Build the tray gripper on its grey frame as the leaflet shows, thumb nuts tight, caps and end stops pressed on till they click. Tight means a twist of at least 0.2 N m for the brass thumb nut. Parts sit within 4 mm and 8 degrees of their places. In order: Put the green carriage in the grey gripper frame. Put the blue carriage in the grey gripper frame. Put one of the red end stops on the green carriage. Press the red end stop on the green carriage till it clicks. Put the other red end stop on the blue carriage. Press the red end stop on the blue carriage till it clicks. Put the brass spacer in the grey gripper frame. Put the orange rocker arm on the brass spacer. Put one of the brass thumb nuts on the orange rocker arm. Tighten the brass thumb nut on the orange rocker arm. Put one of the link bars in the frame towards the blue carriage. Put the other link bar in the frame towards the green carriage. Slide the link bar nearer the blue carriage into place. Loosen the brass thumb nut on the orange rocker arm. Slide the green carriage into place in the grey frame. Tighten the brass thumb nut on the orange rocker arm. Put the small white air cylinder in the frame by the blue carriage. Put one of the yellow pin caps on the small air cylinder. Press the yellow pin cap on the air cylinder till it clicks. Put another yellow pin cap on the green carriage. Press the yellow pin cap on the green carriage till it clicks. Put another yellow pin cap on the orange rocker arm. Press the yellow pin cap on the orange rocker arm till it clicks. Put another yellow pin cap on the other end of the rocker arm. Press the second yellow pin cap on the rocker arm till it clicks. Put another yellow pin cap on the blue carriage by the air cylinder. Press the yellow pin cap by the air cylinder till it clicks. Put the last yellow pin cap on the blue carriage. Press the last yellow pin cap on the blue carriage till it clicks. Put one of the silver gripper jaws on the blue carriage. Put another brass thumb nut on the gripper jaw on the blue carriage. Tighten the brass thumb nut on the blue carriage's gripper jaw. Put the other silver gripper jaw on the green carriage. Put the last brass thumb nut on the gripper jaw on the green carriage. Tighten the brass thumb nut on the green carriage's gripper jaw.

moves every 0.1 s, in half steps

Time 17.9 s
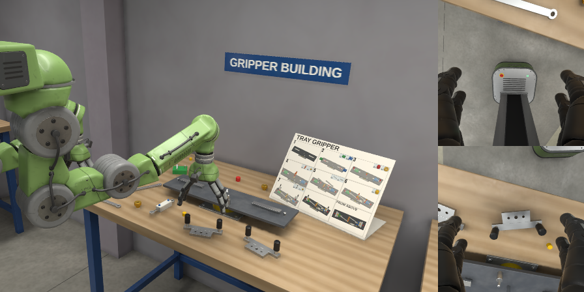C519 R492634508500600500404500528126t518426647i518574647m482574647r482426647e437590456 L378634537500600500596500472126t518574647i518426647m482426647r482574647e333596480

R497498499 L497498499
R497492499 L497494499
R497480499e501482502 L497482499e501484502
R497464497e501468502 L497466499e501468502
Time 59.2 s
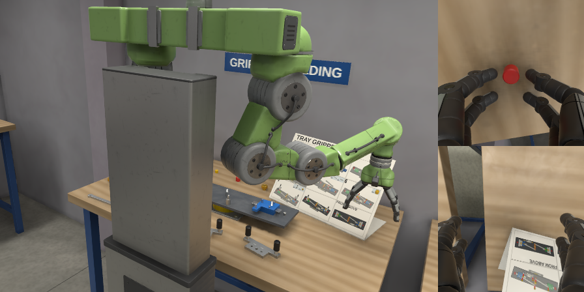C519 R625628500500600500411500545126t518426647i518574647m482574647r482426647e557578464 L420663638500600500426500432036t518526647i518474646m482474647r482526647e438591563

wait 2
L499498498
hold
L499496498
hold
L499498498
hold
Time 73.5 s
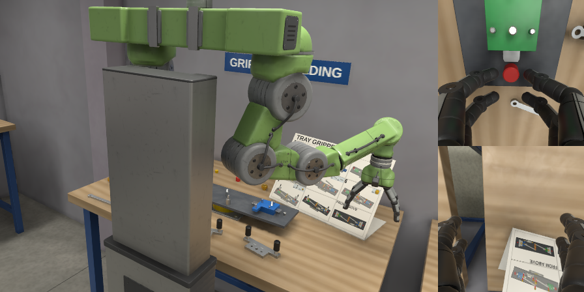C519 R625628499500600500411500545126t518426647i518574647m482574647r482426647e558578464 L457648601500600500446500416033t518524647i518475647m482475646r482524646e454609528

L516458506500532500500r500502500
L523472508500552500500m500499500
L528482510500562500500
L533488512500566500500
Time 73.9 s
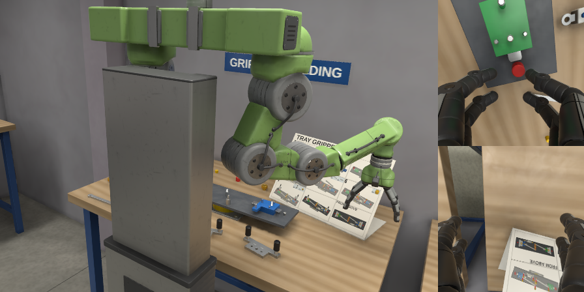C519 R625628499500600500411500545126t518426647i518574647m482574647r482426647e558578464 L462642603500600500421500438036t518526647i518474647m482474647r482526647e455605531

L533494512500566500500
L533496512500566500500
L533496512500566500500
L533496512501564497500
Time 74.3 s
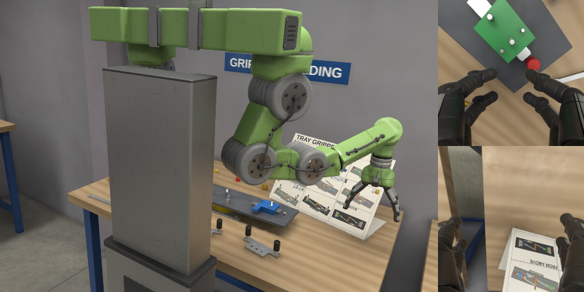C519 R625628499500600500411500545126t518426647i518574647m482574647r482426647e558578464 L470641606499600500401499483036t518526647i518473647m482474647r482526646e457603534

L533498512501564497500
L533498512500566500500
L533498512500566500500
L534498514502566499500
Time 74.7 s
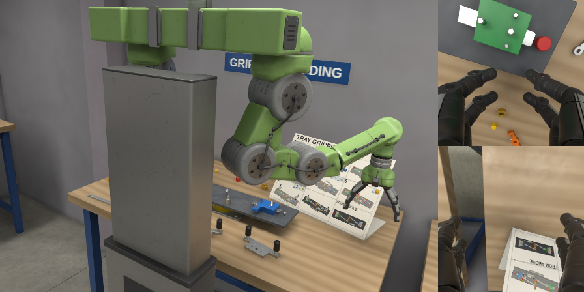C519 R625628499500600500411500545126t518426647i518574647m482574647r482426647e558578464 L477641609500600499405500532036t518526647i518473647m482474647r482526646e460600537

L536498513502564499500
L533498512502564499500
L533498512500566500500
L533500512500566500500
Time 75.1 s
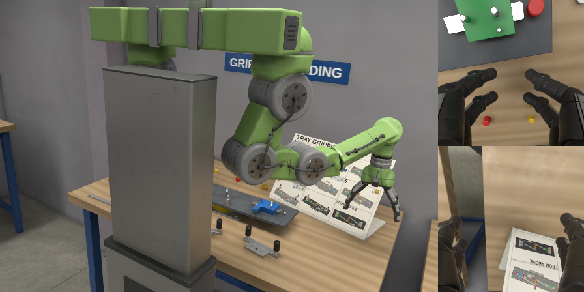C519 R625628499500600500411500545126t518426647i518574647m482574647r482426647e558578464 L485641612500600500432500573036t518526647i518473647m482474647r482526646e463598541

L533498512502564499500
L533498512502564499500
L533498512500566500500
L533498512499566498500
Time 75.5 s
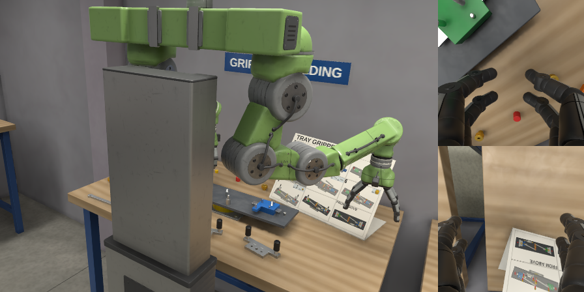C519 R625628499500600500411500545126t518426647i518574647m482574647r482426647e557578464 L493641615499600500475500597037t518526647i518473647m482474647r482526646e467595544

L533498512501566497500
L533498512502564499500
L533498512502564499500
L533498512502566499500
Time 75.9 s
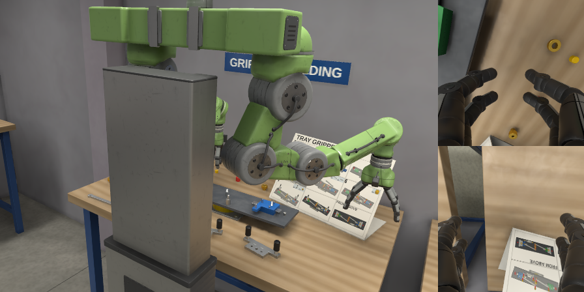C519 R625628499500600500411500545126t518426647i518574647m482574647r482426647e557578464 L500641618500600500524500597037t518526647i518473647m482474647r482526646e470591548

L533498512500566500500
L533498512500564500500
L533498512502564499500
L533498512501566497500
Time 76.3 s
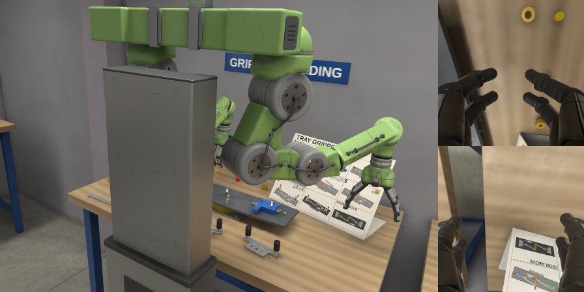C519 R625628499500600500411500545126t518426647i518574647m482574647r482426647e557578464 L508641621499600500567501574037t518526647i518473647m482474647r482526646e475587552

L531498513501566497500
L533502512502566499500
L533504512500566500500
L533506512500564500500
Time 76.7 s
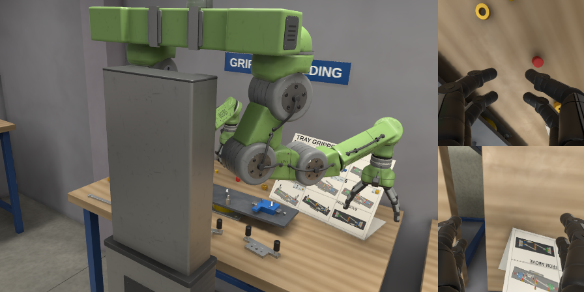C519 R625628499500600500411500545126t518426647i518574647m482574647r482426647e557578464 L515642624500600499595501533037t518526647i518473647m482474647r482526646e479583556

L531510511502564499500
L529514512501566497500
L526518511501566497500
L520522507502564499500
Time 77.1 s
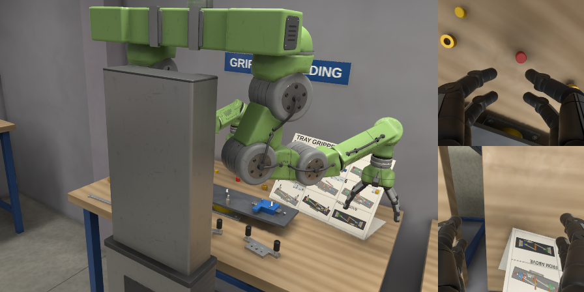C519 R625628499500600500411500545126t518426647i518574647m482574647r482426647e557578464 L522645627500600499599500484037t518526647i518473647m482474647r482526646e484579560

L515528505502562499500
L510530502502558499500
L502534499502536499500
L499534498501514497500
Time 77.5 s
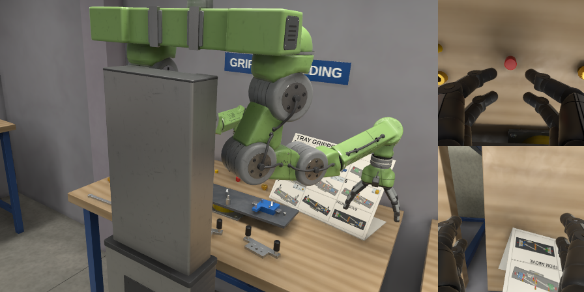C519 R625628499500600500411500545126t518426647i518574647m482574647r482426647e557578464 L525652628499600500585500447037t518526647i518473647m482474647r482526646e486578562

L497520499
L497506499
Le504476509
hold
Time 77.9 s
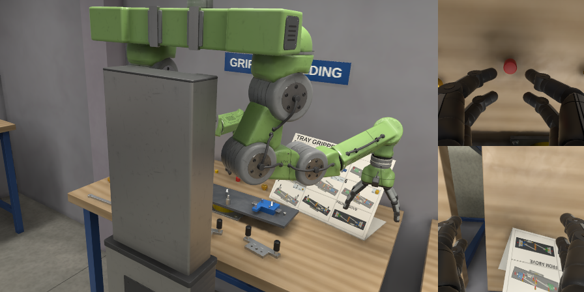C519 R625628499500600500411500545126t518426647i518574647m482574647r482426647e557578464 L525655628500600500584500446037t518526647i518473647m482474647r482526646e486578562

Le504478509
Le506478508
Le504480509
L497502499
L497520497
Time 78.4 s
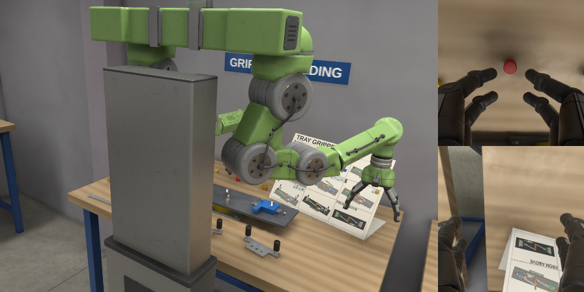C519 R625628499500600500411500545126t518426647i518574647m482574647r482426647e557578464 L525656628501600500584500446037t518526647i518473647m482474647r482526646e486578562

L495536498
L495536498
L497524499500500500500
hold
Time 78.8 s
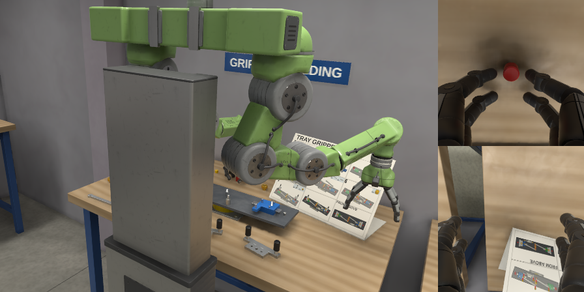C519 R625628499500600500411500545126t518426647i518574647m482574647r482426647e557578464 L524663628500600500584500446037t518526647i518473647m482474647r482526646e487578564

hold
L499498498
hold
hold
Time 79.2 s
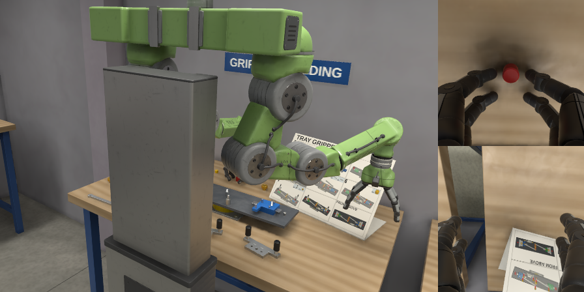C519 R625628499500600500411500545126t518426647i518574647m482574647r482426647e557578464 L525663628500600500584500446037t518526647i518473647m482474647r482526646e487578564

Lt500496500i500503500m500504500r500497500
Lt500494500i500505500m500506500r500495500
Lt500494500i500505500
Lt500494500i500505500m500506500r500495500
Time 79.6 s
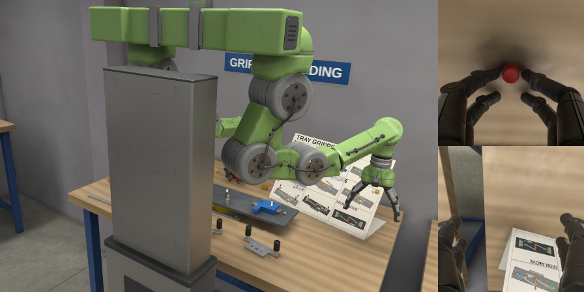C519 R625628499500600500411500545126t518426647i518574647m482574647r482426647e557578464 L525663628500600500584500446026t518520647i518478647m482479647r482522646e487578564

Lt500494500i500505500m500506500r500495500
Lt500494500i500505500m500506500r500495500
Lt500494500i500505500m500506500r500495500
Lt500499499i500501499m500506499r500495500
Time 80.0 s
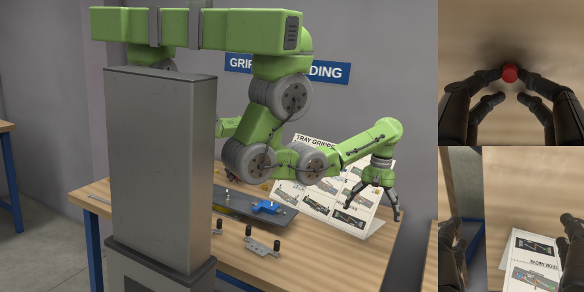C519 R625628499500600500411500545126t518426647i518574647m482574647r482426647e557578464 L525663628500600500584500446018t518515648i518481647m482486647r482516647e487578564

L497498497m500506499r500495500
Li500501499m500506500r500495500
Lr500495500
Li500501500m500505500r500495500
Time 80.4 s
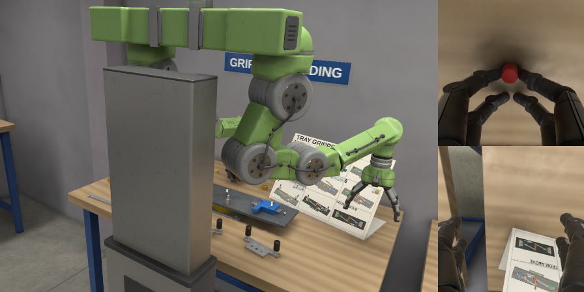C519 R625628499500600500411500545126t518426647i518574647m482574647r482426647e557578464 L525663628500600500584500446020t518516647i518480647m482492647r482510647e487578564

Lm500505500r500495500
Lr500495500
Lt500498500i500504499m500503499r500497499
Lt500495498i500509497m500507496r500493496
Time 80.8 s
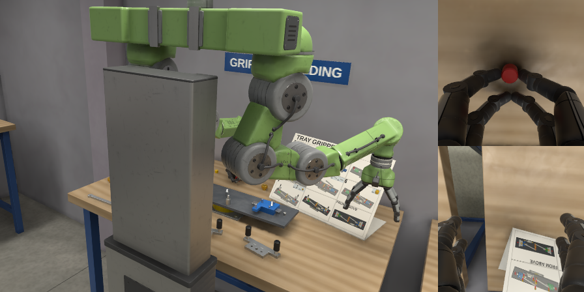C519 R625628499500600500411500545126t518426647i518574647m482574647r482426647e557578464 L525663628500600500584500446019t518515647i518481647m482494647r482508647e487578564

L497496499t500493497i500511496m500510494r500491494
L497482499m500509495r500491495
L498464496500498500500t500493498i500510497m500510496r500491496
L499438492500492500500m500509496
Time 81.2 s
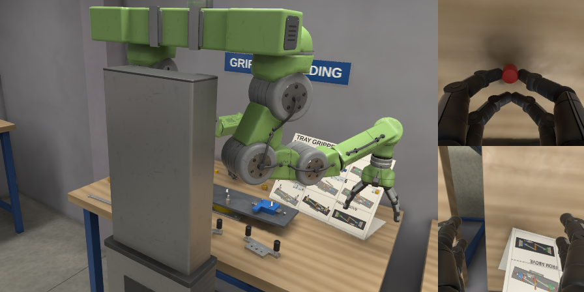C519 R625628500500600500411500545126t518426647i518574647m482574647r482426647e557578464 L525658628500600500585500447017t518515646i518482646m482495646r482507646e486578563

L504416483500484500500
L514410461500474500500
L524420438498468501500
L534442416498464501500
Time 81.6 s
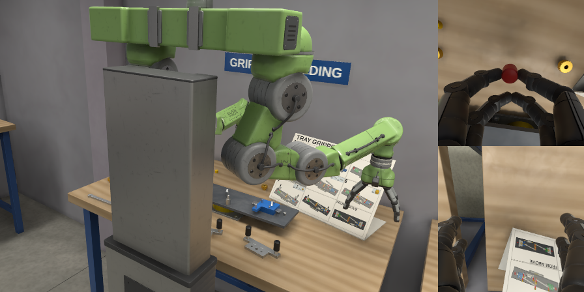C519 R625628499500600500411500545126t518426647i518574647m482574647r482426647e557578464 L528640619501600501594499465017t518515647i518482646m482495646r482507646e485579555

L541462402498462501500
L545482396497464503500
L544492394496464502500
L544498394498464501500
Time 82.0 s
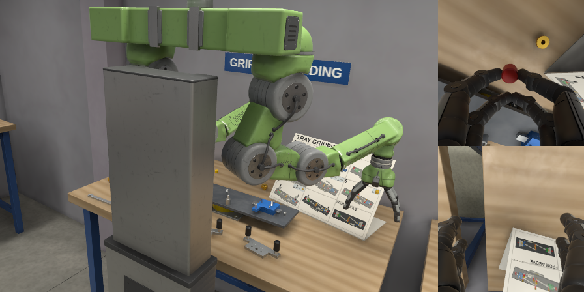C519 R625628499500600500411500545126t518426647i518574647m482574647r482426647e557578464 L538636597500600501600500492017t518515647i518482646m482495646r482507646e485584542

L544500394498464501500
L544502393498464501500
L544502393497464499500
L544500394497464499500
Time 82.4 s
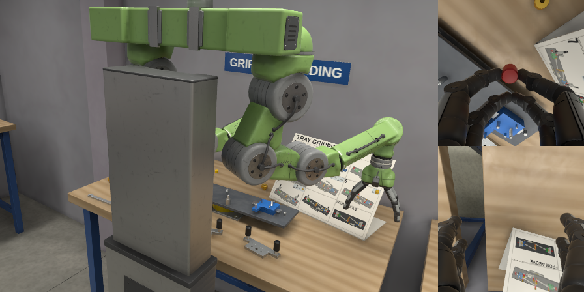C519 R625628499500600500411500545126t518426647i518574647m482574647r482426647e558578464 L548637574500600501598499519017t518515647i518482646m482495646r482507646e486588531

L545498396498464501500
L543500397498464501500
L543502395497464499500
L543502395497464499500
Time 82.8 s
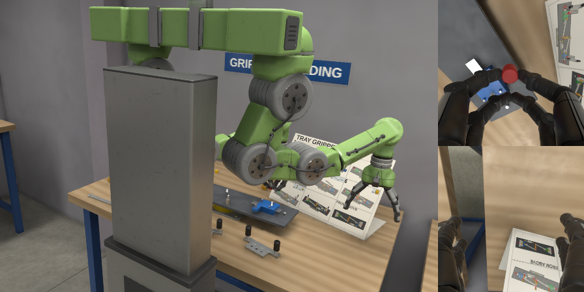C519 R625628499500600500411500545126t518426647i518574647m482574647r482426647e558578464 L558637552500600501590500544017t518515647i518482646m482495646r482507646e489591522

L542504398500464500500
L541508402500466500500
L534514412497470499500
L523520441497478499500
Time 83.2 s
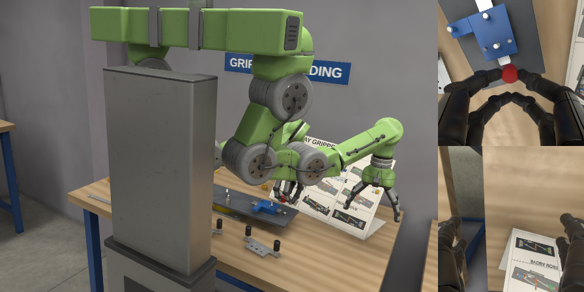C519 R625628499500600500411500545126t518426647i518574647m482574647r482426647e557578464 L567640532499600500577500564017t518515647i518482646m482495646r482507646e493593515

L511526469499486498500
L502518488499492498500
hold
L498498501
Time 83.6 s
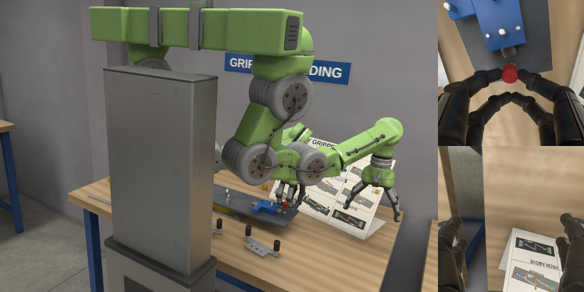C519 R625628499500600500411500545126t518426647i518574647m482574647r482426647e557578464 L568643529500600500573500568017t518515647i518482646m482495646r482507646e494595514

hold
L497500499
L498512501
L500526504
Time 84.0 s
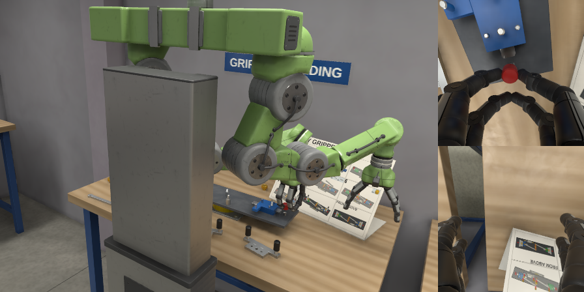C519 R625628499500600500411500545126t518426647i518574647m482574647r482426647e558578464 L568645530500600500573500568017t518515647i518482646m482495646r482507646e494595514

L500528504
L498522501
L497516499
L497512499
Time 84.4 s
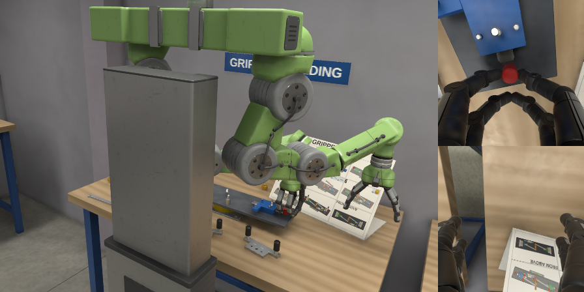C519 R625628499500600500411500545126t518426647i518574647m482574647r482426647e557578464 L568650530499600500573500568017t518515647i518482646m482495646r482507646e494597514

L497506499
hold
Lt500492497
hold
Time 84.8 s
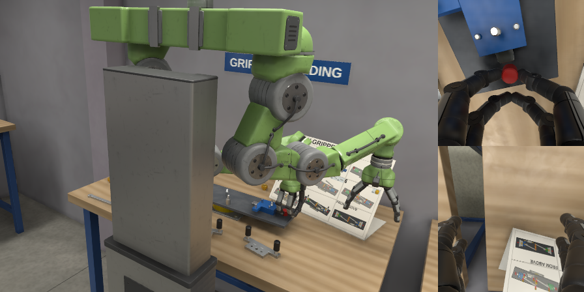C519 R625628499500600500411500545126t518426647i518574647m482574647r482426647e557578464 L568650530500600500573500568017t518514646i518482646m482495646r482507646e493597514

hold
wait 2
L496498500
hold
hold
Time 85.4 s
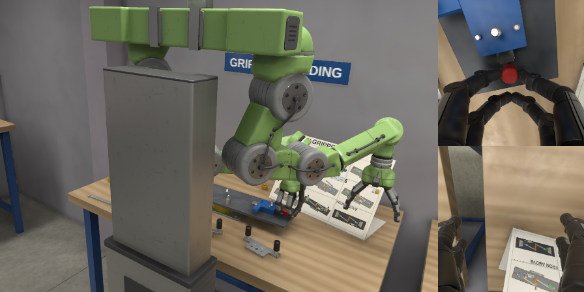C519 R625628499500600500411500545126t518426647i518574647m482574647r482426647e557578464 L568650530500600500573500568017t518514646i518482646m482495646r482507646e493598514

Lt500494498i500507498m500507497r500493497
Lt500498499i500503499m500502499r500498499
Lt500501500i500499500m500499500r500501500
Lt500501500i500499500m500499500r500501500
